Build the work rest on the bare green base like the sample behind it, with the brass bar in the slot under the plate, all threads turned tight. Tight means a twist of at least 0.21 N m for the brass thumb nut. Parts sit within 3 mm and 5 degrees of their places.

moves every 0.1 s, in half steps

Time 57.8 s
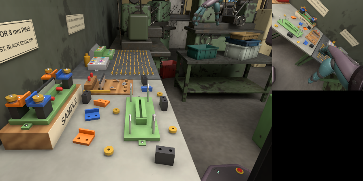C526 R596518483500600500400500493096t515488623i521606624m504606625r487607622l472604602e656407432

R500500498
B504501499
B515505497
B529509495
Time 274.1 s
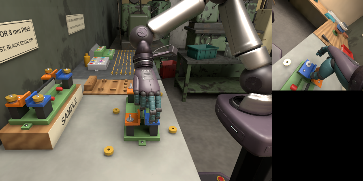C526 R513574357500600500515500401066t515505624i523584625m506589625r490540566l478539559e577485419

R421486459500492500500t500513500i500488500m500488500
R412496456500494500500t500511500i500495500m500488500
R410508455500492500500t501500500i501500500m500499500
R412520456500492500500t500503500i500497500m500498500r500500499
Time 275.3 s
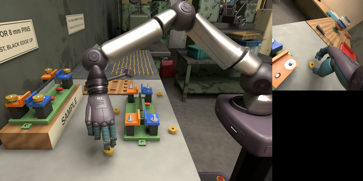C526 R483590342500600500527500404031t515524624i523571625m506571625r490540565l479539558e543508410

R500526500m500501501
hold
hold
hold
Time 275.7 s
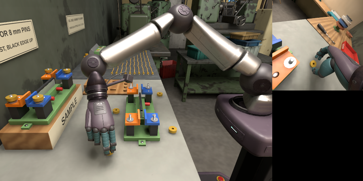C526 R482593342500600500527500404036t515521624i523572625m506572626r490540566l479539559e542510410

hold
R502514500
R502526500
R502532500
R502530500
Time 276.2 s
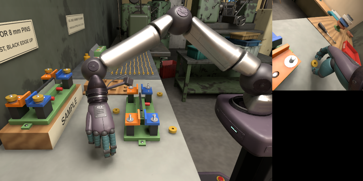C526 R482597342501600500527500404036t515521624i523572625m506572626r490540566l479539559e541511410

R502520500500500502500
hold
hold
hold
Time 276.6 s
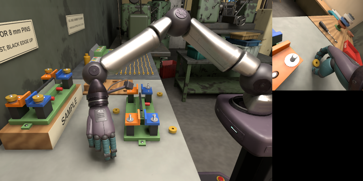C526 R482599342500600500527500404036t515521624i523572625m506572626r490540566l479539559e540512410

hold
Rt500504500i500496500m500495500
hold
Rt500504500i500496500m500494499
Rt500503500i500496500m500494499
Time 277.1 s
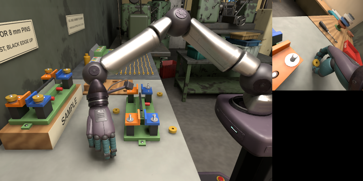C526 R482599342500600500527500404027t515525624i523568625m506567625r490540566l479539559e540512411

Rt500503500i500496500m500495500
Rt500503500i500496500m500499500
Rt500498500i500496500m500501500
Rt500501500i501500500m500499500
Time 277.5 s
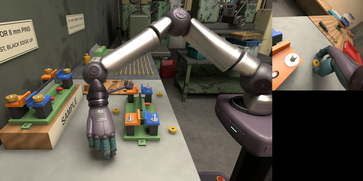C526 R482599342500600500527500404026t515524624i524565626m506565625r490540566l479539559e540512411

Rt500506499i500498499m500496499r500500499l500500499
Rt501512497i499497498m500494498r500500497l501500497
R502490502t501510498i499497499
R502474502t501510498i499496499r500500497
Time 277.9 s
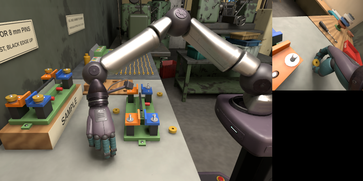C526 R482599342500600500527500404023t516527624i524565625m506564625r490540563l479539557e540512411

R509452509500498500500r500500497l501500497
R521432522t500509498i499495499
R538412539t500510498m500494498r500500497
R552396555500496500500t500512497i499494499r500500497l500500498
